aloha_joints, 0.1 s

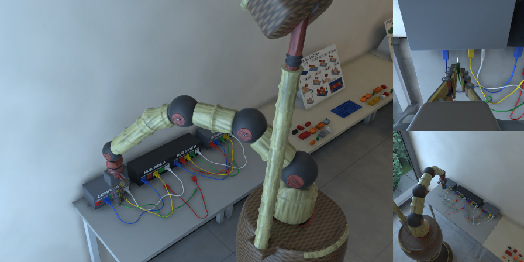R joints -34 54 27 56 0 43 28, 630 407 63, 0 -1 -100, 12 -99 1, 9. Torso joints 344. Base. Camera -592 879 1423, 65 -46 -61, -57 -82 3
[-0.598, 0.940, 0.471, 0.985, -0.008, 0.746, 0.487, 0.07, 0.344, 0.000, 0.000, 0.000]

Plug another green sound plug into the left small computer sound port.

[-0.589, 0.985, 0.461, 0.948, -0.009, 0.739, 0.492, 0.00, 0.344, 0.000, 0.000, 0.000]
